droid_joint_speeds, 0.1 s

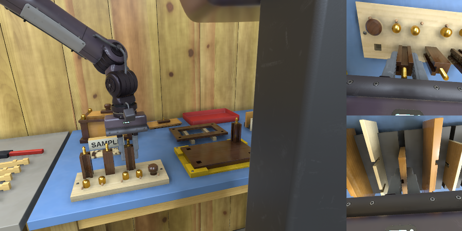R joints 82 38 -127 72 -48 6 28, 511 -300 54, 0 0 -100, -98 -19 0, 9. L joints 65 67 -114 117 -50 -29 143, 283 267 63, 0 0 -100, -19 98 0, 25. Torso joints 935. Base. Camera -297 173 351, 95 -6 -29, -8 -100 -4

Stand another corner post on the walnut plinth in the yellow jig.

[0.00, 0.00, 0.00, 0.00, 0.00, 0.00, 0.00, 1.00, 0.16, 0.19, 0.13, 0.29, -0.34, 0.04, 0.17, 1.00, 0.000, 0.000, 0.000, 0.00]
